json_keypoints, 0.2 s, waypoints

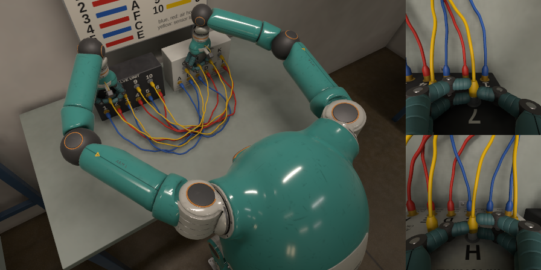R 620 -104 107, 5 1 -100, -5 100 1, 7, tips 0 -13 128, 12 11 131, -12 11 131. L 625 271 109, 5 0 -100, 7 100 1, 6, tips 0 13 129, 12 -10 131, -12 -11 131. Base. Camera -86 341 850, 46 -32 -83, -53 -85 3
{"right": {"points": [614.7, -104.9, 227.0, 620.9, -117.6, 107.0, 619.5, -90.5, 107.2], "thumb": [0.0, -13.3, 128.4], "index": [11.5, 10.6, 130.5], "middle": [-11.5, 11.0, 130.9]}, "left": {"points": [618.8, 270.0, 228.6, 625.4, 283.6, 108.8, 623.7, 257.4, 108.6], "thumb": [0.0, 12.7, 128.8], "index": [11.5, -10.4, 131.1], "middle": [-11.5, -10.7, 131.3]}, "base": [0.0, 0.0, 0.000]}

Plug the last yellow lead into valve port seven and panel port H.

{"right": {"points": [614.9, -105.8, 225.7, 620.5, -120.4, 105.8, 619.1, -89.7, 105.9], "thumb": [0.0, -15.9, 128.4], "index": [11.5, 13.2, 130.5], "middle": [-11.5, 13.6, 130.9]}, "left": {"points": [618.4, 270.1, 226.5, 624.7, 285.5, 106.7, 622.8, 255.6, 106.5], "thumb": [0.0, 15.3, 128.8], "index": [11.5, -13.1, 131.1], "middle": [-11.5, -13.3, 131.3]}, "base": [0.4, 0.0, 0.000]}
